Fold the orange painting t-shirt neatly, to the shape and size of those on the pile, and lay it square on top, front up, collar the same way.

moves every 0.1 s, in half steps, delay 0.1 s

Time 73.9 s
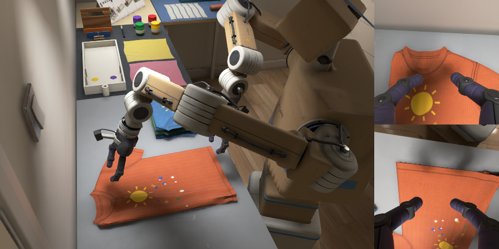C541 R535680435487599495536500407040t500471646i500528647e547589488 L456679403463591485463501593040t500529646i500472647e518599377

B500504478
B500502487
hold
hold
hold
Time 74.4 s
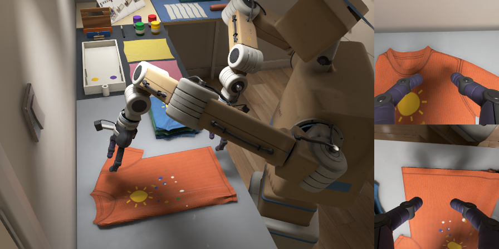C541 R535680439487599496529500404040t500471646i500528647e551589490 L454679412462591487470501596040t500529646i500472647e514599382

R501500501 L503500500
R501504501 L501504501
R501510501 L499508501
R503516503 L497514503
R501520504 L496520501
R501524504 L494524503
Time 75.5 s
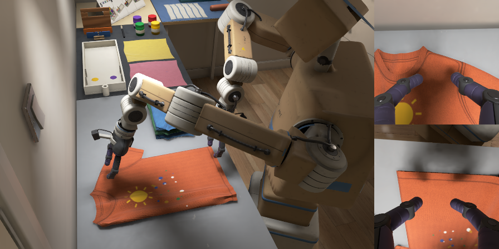C541 R535690440487599496529500404040t500471646i500528647e548596490 L451690413462592487470501595040t500529646i500472647e513607385

R500530503 L491530503
R500528503 L493528504
R500526503 L493524504
R501522504 L494520503
R500516503 L496518501
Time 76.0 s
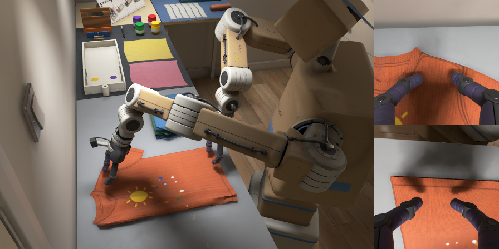C541 R534698440487599496529500404040t500471646i500528647e546602489 L448698414461592488471500596040t500529646i500472647e513614389

R501512501 L499512501
R501506501 L501506501
R501502501
L504498499
R503498500
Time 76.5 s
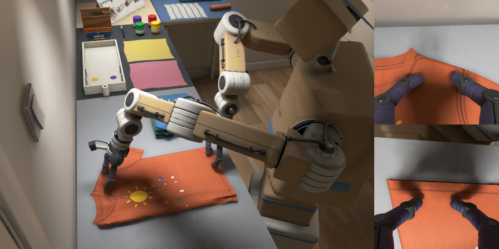C541 R534701441487599496529500404040t500471646i500528647e546604489 L446701415461591488471500596040t500529646i500472647e513618391

hold
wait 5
R501500501 L504498499
R501504501 L504504499
R503508500 L504508499
R503508500 L504510499
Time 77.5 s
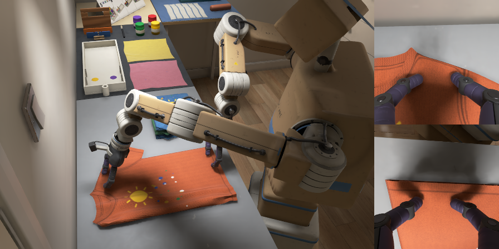C541 R534702441487599496529500404040t500471646i500528647e545605489 L446702415461591488471500596040t500529646i500472647e513618390

R503506500 L504508499
R504504502 L504506499
hold
R501504501t500501500
L506504497
R503502500
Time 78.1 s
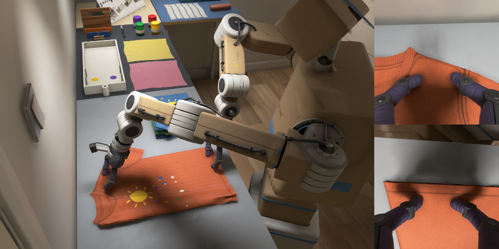C541 R534703441486599496529500404040t500471646i500528646e545606489 L446703415461591488471500596040t500529646i500472646e513620391

hold
Lt500500499
Rt500504499i500495499 L504502499t500495499i500506499
Rt500511497i500484496 Lt500488497i500516496
Rt500517495i500475492 Lt500481494i500526491
Rt500515496 L506502497t500482494i500525490
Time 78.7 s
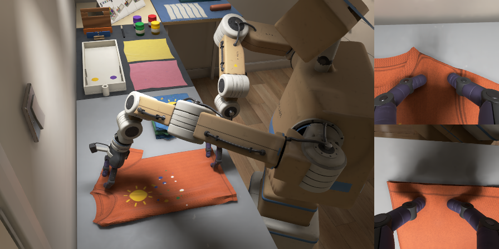C541 R534703441487599496529500404024t500479644i500519644e545606489 L446704415461591488471500596023t500521644i500481644e513620391

Rt500507499i500491498 Lt500491498i500511497
Rt500501501i500501502 L504498499t500499502i500500502
R501500501t500499502i500504504 L504500499t500501502i500498503
R501502501t500498502i500505503 L504502499t500502502i500497503
Rt500498502i500504503 Lt500503502i500496503
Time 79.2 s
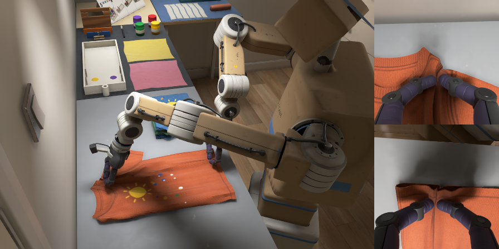C541 R534704441487599496529500404003t500488643i500508642e545606489 L446704415461591488471500596002t500511642i500492642e513620391

R501502501i500504502 Li500496503
R501504501t500496502i500504502 Lt500504502i500495502
Rt500493502i500508502 L504504499t500507503i500492503
R503502500t500488503i500512503 Lt500511503i500487503
Rt500487503i500513503 Lt500512503i500487503
Rt500488503i500512502 L504504499t500513502i500487502
Rt500490502i500511501 L504504499t500511502i500488502
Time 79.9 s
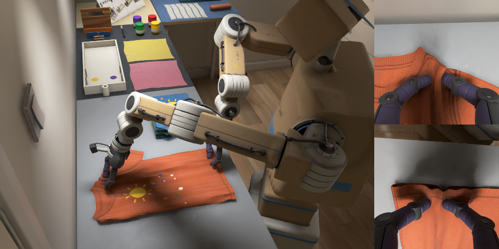C541 R534704440487599496529500404018t500482644i500517645e545606489 L446704415461591488471500596017t500517644i500484645e513620391

R501502501t500491502i500510501 Lt500510502i500489502
Rt500491502i500508502 L504504499i500491502
Rt500501500i500496499 L506502497t500498500i500504500
Rt500514496i500478493 Lt500485496i500522493
Rt500525490i500464484 Lt500473490i500537483
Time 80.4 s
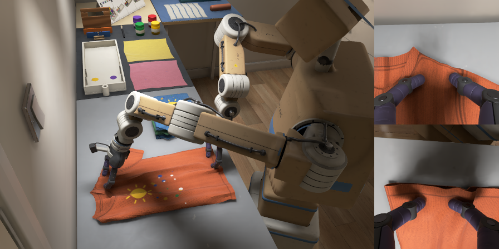C541 R534703440487599496529500404033t500476645i500525646e545606489 L446703415461591488471500596034t500526646i500475646e513620391

R503500500t500526488i500464481 L504502499t500473488i500536480
R503498500t500516494i500479490 Lt500484493i500521490
Rt500510497i500487495 L504500499t500490497i500513496
R503502500t500505499i500494499 Lt500495499i500506499
Rt500503500i500497500 L504502499t500497500i500503500
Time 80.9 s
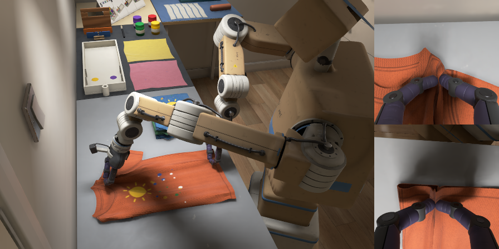C541 R534704441487599496529500404000t500490642i500506641e545606489 L446704415461591488471500596000t500511642i500494641e513620391

Rt500501501i500500502 Lt500499501i500500501
Rt500499501i500502502 Lt500501501i500498502
R501504501t500499501i500503502
Rt500496502i500506502 Lt500504502i500495502
R503502500t500493503i500509503 Lt500507503i500491503
Rt500491503i500509503 Lt500507503i500490503
Rt500491503i500509503 Lt500508503i500490503
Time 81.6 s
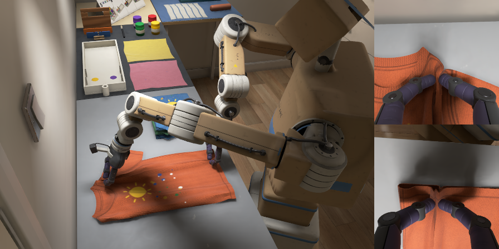C541 R534704441487599496529500404005t500489643i500511644e545606489 L446704415461591488471500596005t500512644i500490644e513620391

Rt500491503i500508503 L504504499t500508503i500491503
Rt500499501i500499500 L504504499t500506503i500494503
R501502501t500504499i500492497 L504504499t500500501i500501500
Rt500510497i500484494 L504504499t500494498i500509497
Rt500510496i500484493 Lt500490496i500515494
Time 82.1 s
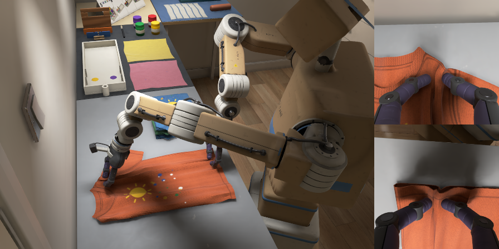C541 R534703441487599496529500404010t500486644i500513645e545606489 L446703415461591488471500596014t500515646i500484646e513620391

Rt500513494i500481490 L506502497t500486494i500521491
R503502500t500511495i500483492 Lt500486494i500520490
Rt500518491i500474485 Lt500479489i500528483
Rt500521489i500471482 L504502499i500528483
Lt500480490i500527484
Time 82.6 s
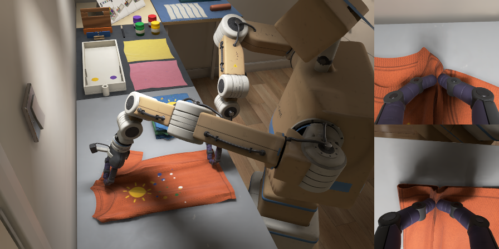C541 R534704441487599496529500404000t500490643i500507643e545606489 L446704415461591488471500596000t500509643i500493643e513620391

Ri500472483 Lt500482491i500526486
Rt500519490i500473484 Lt500483492i500524487
L504504496t500484492i500523488
Rt500522487i500469479 Lt500478487i500532480
Rt500523486i500468478 Lt500476486i500534478
Ri500467478 L504502499t500476485i500534477
hold
R503504500 Lt500475485
R503502500
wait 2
R504492499497500500500 L504494496
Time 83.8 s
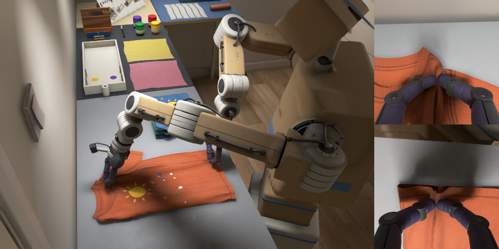C541 R534704441487599496529500404000t500491643i500507643e545606489 L446704415461591488471500596000t500509644i500493643e513620391

R506482497496500498500 L504484493
R504476496496500498500 L505476490
R506472495496500498500 L506470492t500480489i500528483e497490489
R507468493493500498500 L506466492t500486493i500520490
R506466492493500498500 L505466487t500490496i500514494
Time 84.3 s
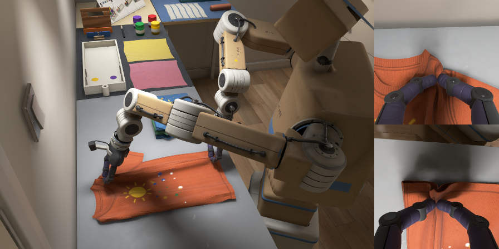C541 R534700440488599493529497404000t500491643i500507643e545604491 L447700414461591488471500596000t500509644i500493643e512617388

R505466490493500498500 L506466486
R506466489492498497500 L508464485
R509464486489498497500 L509462483t500489495i500515493
R509462486487498495500 L509460483
R509462483486498494500 L509460480i500516493
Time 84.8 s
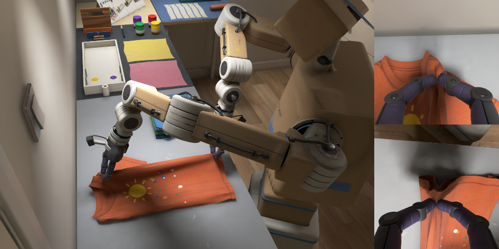C541 R536690436490598485530488405000t500491643i500507643e546600495 L447691410461591488471500596000t500509645i500492644e511610383

R509462480485498495500 L511462476
R510462479485498495500 L509460475
R509462478485498495500 L511462473t500488495
R509462475482498495500 L512462472
R511466476482496495500t500523487 L512464472t500486494i500518491
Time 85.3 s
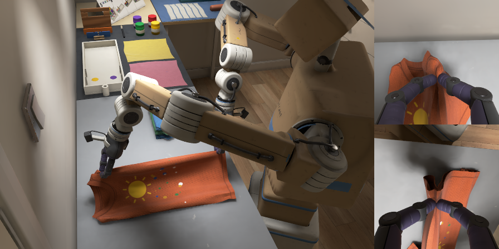C541 R538681430495596471531474408000t500491643i500507643e547598501 L449681403461591488471500596000t500509645i500493645e511602375

R511466476483496494500 L511464471t500488494i500517492
R511466473483498494500 L512466469
R512470469483498494500t500524486e501502510 L514468468
R512470469483498497500 L512468466e509476469
R512472469485498495500 L514470465t500486493i500519490
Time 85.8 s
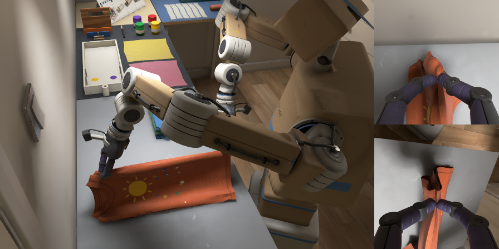C541 R540674424500591459531461414000t500491643i500507643e547598505 L451674396461591488471500596000t500509645i500492645e512596365

R512474469485498495500 L514470465t500487494i500517492
R514476468486498497500 L514474468
R512476469489498497500i500466477 L512476469
R512478469489498497500 L512478469
R512480469489498497500 L514480468e511486473
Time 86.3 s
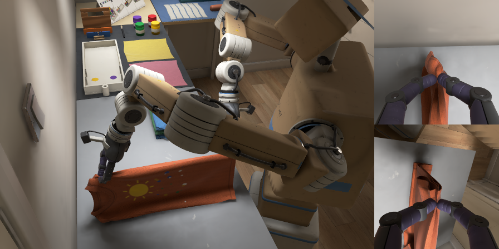C541 R542667415503585448531450419000t500491643i500507643e547600505 L454667388461591488471500596000t500509645i500492645e515591356

R511482473492500497500 L512480469e512484478
R512484475493500498500 L512482472
R512484475493498498500 L512484475
R511486476 L511486476
R509488480496500498500 L509488480
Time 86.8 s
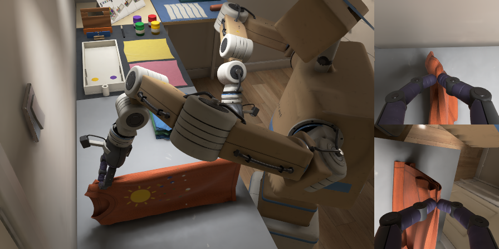C541 R545663406506581442531443424000t500491643i500507644e546601502 L457663379461591488471500596000t500509645i500492645e518587349

R509490483 L508488482
R506494492497500500500 L506490489
L504494496
hold
hold
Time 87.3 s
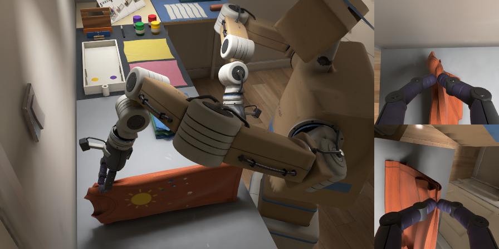C541 R546662403507580440531441425000t500491643i500507644e546601500 L458662376461591488471500596000t500509645i500492645e519586345

hold
hold
L501498504
hold
hold
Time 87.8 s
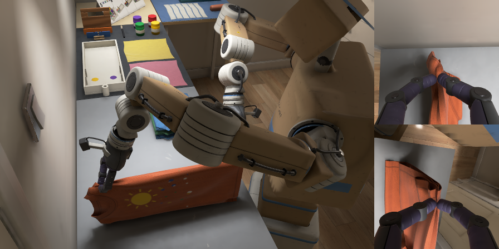C541 R546662403507580440531441425000t500491643i500507644e546601500 L457662376461591488471500596000t500509645i500492645e519586345

L503496500
hold
hold
hold
hold
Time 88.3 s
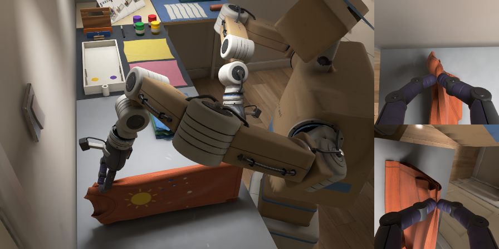C541 R546662403507580440531441425000t500491643i500507644e546601500 L457662376461591488471500596000t500509645i500492645e519586346

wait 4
R506498495 L504498496
R507500487 L506498489
R509502483 L509500483
R508504485 L509504483
R506506486 L508506485
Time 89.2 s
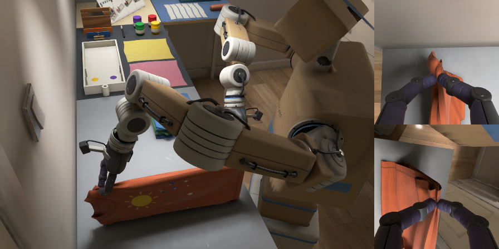C541 R547662401507580440531442425000t500491643i500507644e546601498 L458662373461591488471500596000t500509645i500492645e520587343

R506508486 L507508487
R506510489 L507510490
R506514495 L506514495
R504518499 L504516496
R501520501 L504518499
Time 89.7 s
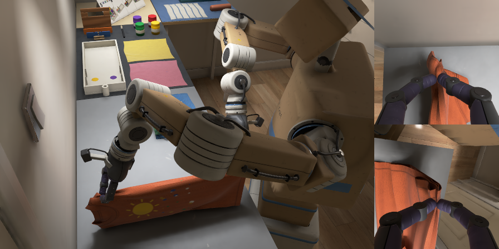C541 R547666398507580440531442425000t500491643i500507644e545603494 L459666371461591488471500596000t500509645i500492645e520588340

R500516506 L503516506
R500510511 L500510514
R497506523 L497504523
R496504528 L495502527
R495502530 L495502530
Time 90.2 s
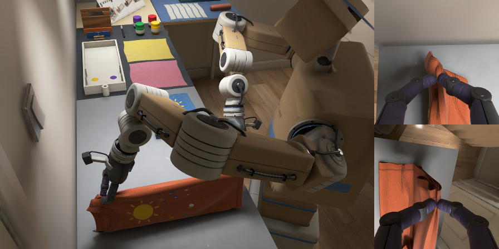C541 R546670401506580440531441425000t500491643i500507644e545606496 L458670373461591488471500596000t500509645i500492645e518590342

R496502525 L495502527
R495504524 L497502523
R495504521e501498521 L498502521
R495502521 L498502521
R498502521 L495502521
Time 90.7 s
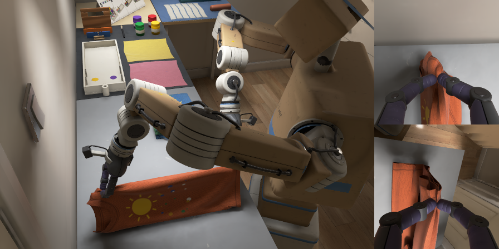C541 R544671407506580440531441425000t500491643i500507644e545607502 L457671379461591488471500596000t500509645i500492645e516591348

R498502518 L497500520
R497500517 L497500517
R498500516 L500500514
R500500514 L500500511
L503498509
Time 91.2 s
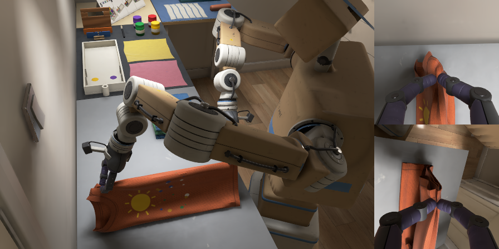C541 R543672411506580440531441425000t500491643i500507644e545607506 L455672384461591488471500596000t500509645i500492645e515592352

hold
hold
hold
L501496501
hold
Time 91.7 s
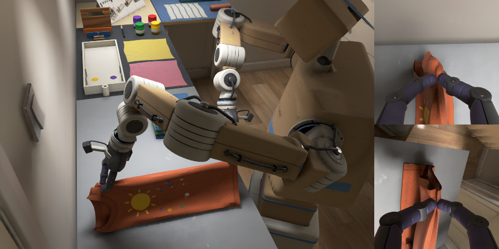C541 R543672411507580440531441425000t500491643i500507644e545607507 L455672384461591488471500596000t500509645i500492645e514592353

hold
hold
hold
hold
hold
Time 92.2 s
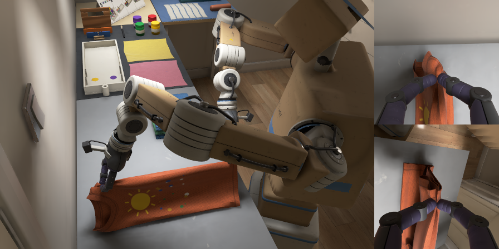C541 R543672411507580440531441425000t500491643i500507644e545607507 L455672384461591488471500596000t500509645i500492645e514592353

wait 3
R501500507 L503500506
R498504513 L500502511
R497506517 L498504516
R498508518 L497506517
R498510518 L498510518
R498512518 L498510518
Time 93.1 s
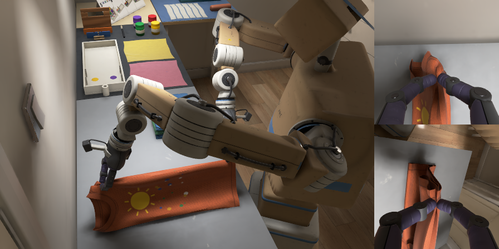C541 R542674414507580440531441425000t500491643i500507644e545608510 L454674387461591488471500596000t500509645i500492645e514593356

R498512518 L498512518
R500514517 L500512517
R498516516 L498516516
R498518516 L500518514
R498520513501500501500 L498520513
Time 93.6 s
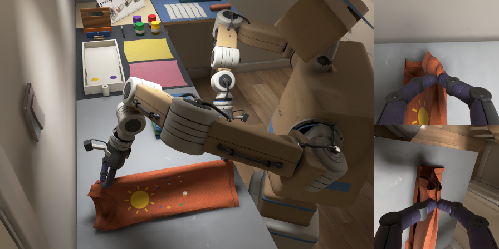C541 R541678418507580440531441425000t500491643i500507644e545611513 L453678391461591488471500596000t500509645i500492645e512596360

R498524513 L500522511
R498528513503500500500 L500526511
R498528513 L500526511
R500524511503502503500 L498524513
R500522514503502503500 L500522514
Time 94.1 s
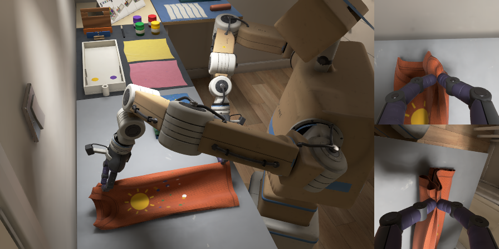C541 R540685421507581441531443424000t500491643i500507644e545616515 L452685394461591488471500596000t500509645i500492645e511601364

R500520517504500502500 L498520518
R497516520504500502500 L498516521
R495514524506500503500 L495514524
R495512527507502502500 L495512527
R494510528507502502500 L495512527
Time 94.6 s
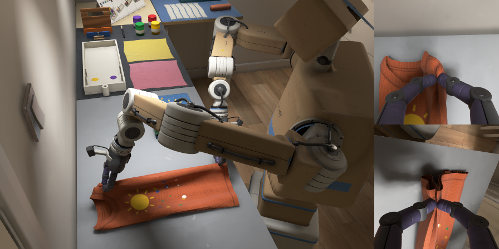C541 R539691426505583444532446422000t500491643i500507644e545618517 L451691399461591488471500596000t500509645i500492645e510605370

R495510527507500502500e501494507 L495510527
R496512525507500502500e504494507 L495510527
R495512524507502502500e501492504 L495510527
R495510524507502502500e503496506 L497510523
R495512524508500503500 L497512523
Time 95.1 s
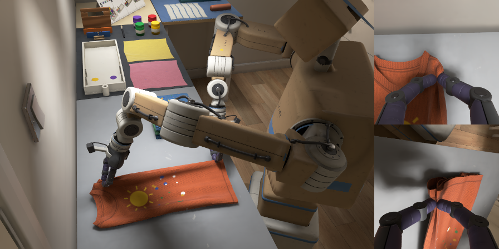C541 R537694433503586449531451419000t500491643i500507644e546616519 L448694406461592488471500596000t500509645i500492645e510610378

R495512521508500503500 L495512521
R495510518507502504500 L497508520
R497510517508502503500 L500510517
R498510516508502503500 L500510517500500503500
R498510513508502503500 L500510514
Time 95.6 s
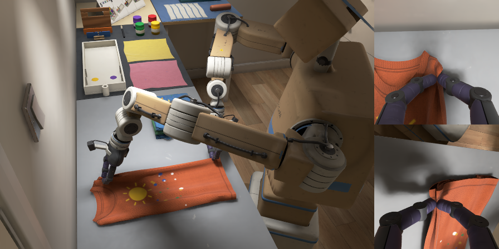C541 R535698438500589455532457415000t500491643i500507643e546616519 L447698412461591488471500596000t500509645i500492645e512614386

R498510513508502503500 L500510511
R498508510510500502500 L500508511
R500508508510500502500 L501508510
R501504504
hold
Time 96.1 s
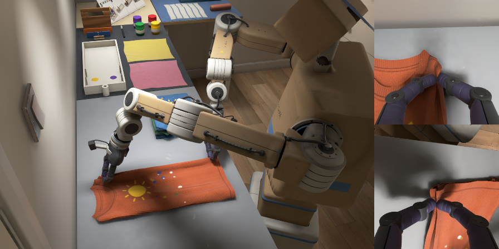C541 R534701442498593462531465412000t500491643i500507643e546615517 L446701415461591488471500596000t500509645i500492645e513619391

hold
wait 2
L504498496
R501498499 L506498495
L506498495
hold
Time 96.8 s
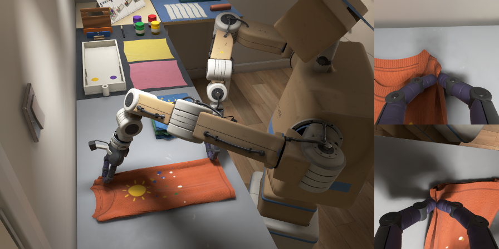C541 R534701442498593463531466412000t500491643i500507643e546615517 L446701415461591488471500596000t500509645i500492645e513619391

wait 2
Rt500522488i500469480 Lt500489495i500516493
Rt500512495i500482491 Lt500496498i500507497
Rt500498501i500501500 Lt500505500i500496500
Rt500492503i500509503 Lt500508501i500491502
Rt500491502i500511503 Lt500508501i500490502
Rt500492502
Rt500497500i500504501 Lt500501500i500497500
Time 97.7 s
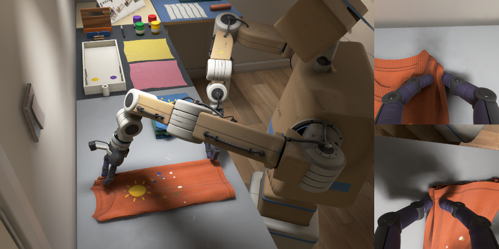C541 R534701442498593463531466412013t500485646i500514646e546615516 L446702415461591488471500596014t500516646i500486646e513619390

Rt500500499
R503498500501500501500t500497500i500504500 Lt500503500i500496500
R501498501 L503498500t500504500
R501496504504502502500t500494500i500506499 L503496503t500506500i500494500
R500494508508502503500t500496500i500504500 L503494509
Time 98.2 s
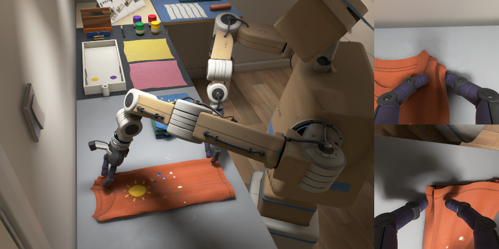C541 R534701442497593464531466411025t500479646i500521647e546615516 L446702415461591488471500596025t500521646i500480647e513619391

R500492508510502505500t500495500i500505500 L503492509t500505500i500495500
R500492508508500503500t500497500 L503492509t500503500
R500492508508500503500t500496500i500504500 L503492506t500504500i500496500
R500492506507502502500 L501490504500500500500
R500486503507502502500t500497500i500503500 L503486503t500503500i500497500
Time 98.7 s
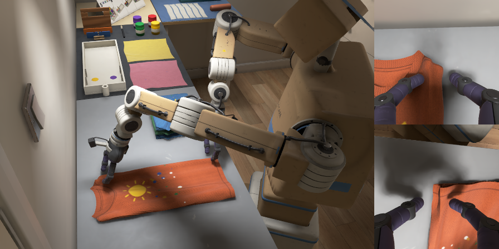C541 R533700444494596471531474409038t500472646i500527647e545612514 L445700418461591488471500596037t500528646i500473647e515620395

R501480504 L503480503
R503472503506500503500t500497500i500503500 L504470502t500503500i500497500
R500462503510502505500t500498500 L504460502
R500452500514502503500t500497500i500504500 L506452500t500503500i500496500e508488512
R501446499517502503500 L507446502
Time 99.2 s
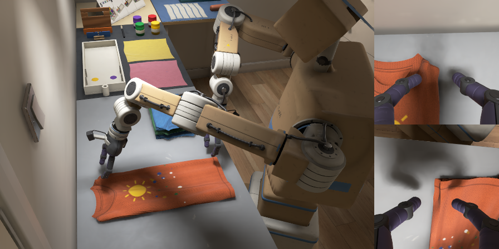C541 R533695445492597476531480407045t500469646i500530647e546606511 L445695419461591488471500596044t500531646i500470647e516618397

R501454499515502505500 L509456497t500502500
R501474499t500499500 L509474497
hold
hold
L506498497
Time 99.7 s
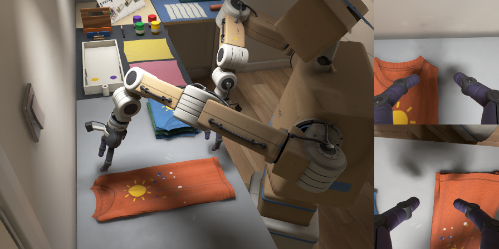C541 R533686445490598485530489405049t500467646i500533647e547598505 L445687419461591488471500596049t500533646i500467647e517614398

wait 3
L507498496
hold
hold
L506496497
R501498501t500497500i500503500 Lt500503500i500497500
R497496506500496500500 L514494500503496497500
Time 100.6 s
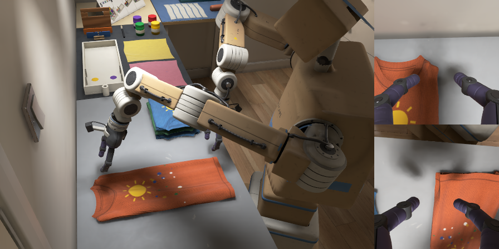C541 R532686445490598485530489405050t500467646i500533647e547598505 L445687419461591488471500596049t500533646i500467647e517614397

R494492508501492501500 L523490503506492495500
R490488512503488500500 L531486507509488492500
R490486515503486500500 L535486508509486489500
R487486518501484501500 L539486510510484488500
R484484521501482501500 L542484512512482486500e503486503
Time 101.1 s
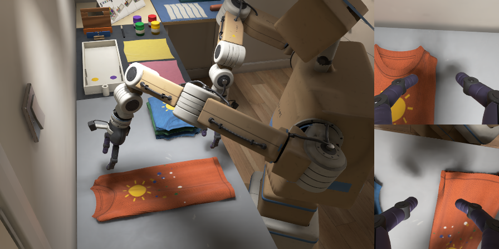C541 R530685448491599486537490408055t500464646i500535647e548596507 L450685421467594490464497593055t500536646i500465647e517612398

R482484522503480500500 L545482513512482486500e503476494
R482482522504478502500 L548482513513480485500e502478493
R478482523503478503500 L552482514515478483500e499482490
R479484525503476503500 L555484514516478482500e498480483
R478484526504476502500 L556484516516476482500e496482482
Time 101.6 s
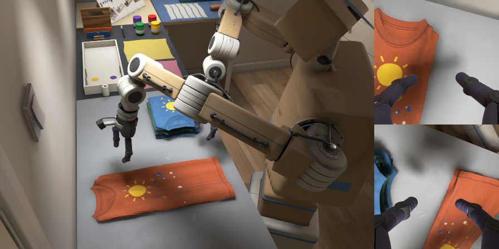C541 R525681454492599486553493416055t500464646i500535647e550593510 L460681426480598496448492585055t500536646i500465647e517606395

R478484526504474502500 L556484516515476481500e495480477
R478486526504476502500 L556486516515476481500e494482473
R477488528504476502500 L556488516516476479500e492484469
R478490526504476502500 L552490517518476481500e490492466
R479492525503476503500 L552492517516476482500e490496466
